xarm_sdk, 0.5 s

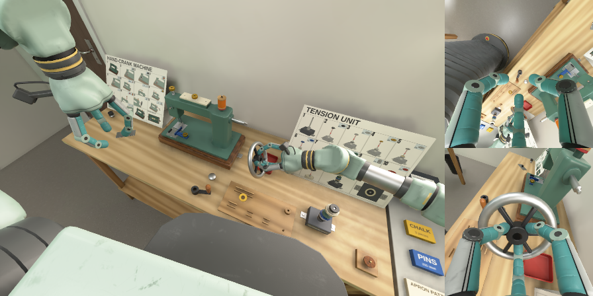R 505 -11 161, 15 85 -50, 94 -28 -21, 32, tips 0 -26 146, 19 10 146, -22 11 146. L 305 349 398, -1 0 -100, 50 86 -1, 40, tips 0 28 146, 24 -14 147, -24 -14 146. Base. Head 16 51. Camera 100 22 694, 61 17 -78, 27 -96 0
right.set_servo_cartesian([505.0, -10.8, 161.1, -157.3, -57.3, 53.8])
right.set_gripper_position(191)
right.move_thumb(0.0, -25.9, 146.0)
right.move_index(19.4, 9.9, 146.1)
right.move_middle(-21.6, 11.0, 146.3)
left.set_servo_cartesian([305.0, 349.0, 397.5, -179.7, -0.2, 149.8])
left.set_gripper_position(238)
left.move_thumb(0.0, 28.0, 146.1)
left.move_index(24.3, -14.0, 146.6)
left.move_middle(-24.0, -13.6, 146.4)
base.move(0.0, 0.0, 0.0)
head.move(15.8, 50.6)

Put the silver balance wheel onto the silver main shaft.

right.set_servo_cartesian([527.7, -16.8, 173.9, -123.9, -46.3, 16.1])
right.set_gripper_position(103)
right.move_thumb(-1.0, -8.6, 138.3)
right.move_index(6.1, -1.3, 138.7)
right.move_middle(-2.5, -1.2, 136.2)
left.set_servo_cartesian([304.6, 349.1, 397.6, -179.7, -0.2, 149.8])
left.move_thumb(0.0, 27.5, 146.1)
left.move_index(24.3, -14.2, 146.6)
left.move_middle(-23.4, -13.9, 146.4)
base.move(0.0, -0.1, 0.0)
